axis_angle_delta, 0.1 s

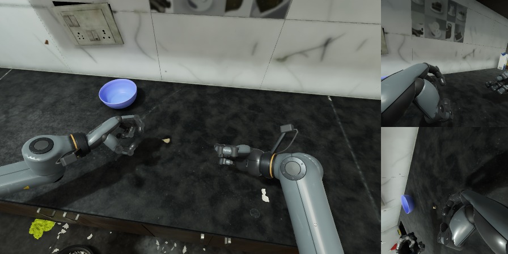R 495 -162 114, 4 100 6, 48 3 -88, 7, tips 17 30 108, 25 63 109, 6 44 75, -13 40 67. L 493 54 124, 13 -75 -65, -93 13 -34, 16, tips 17 -24 108, 26 -70 109, 6 -44 75, -13 -40 67. Camera 211 -139 584, 60 9 -80, 14 -99 -1

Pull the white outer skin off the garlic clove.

right position: 0.5 -0.1 -0.1; rotation: -0.07 -1.00 0.00 7.7; gripper: 0.7; thumb: 0.0 0.0 0.1; index: 0.0 -0.1 0.0; middle: 0.0 0.0 0.0; ring: 0.0 0.0 0.0
left position: 1.4 -0.6 -0.3; rotation: 0.73 -0.18 -0.66 8.4; gripper: 1.6; thumb: 0.0 0.0 0.1; index: 0.0 0.0 0.0; ring: 0.0 0.0 0.0
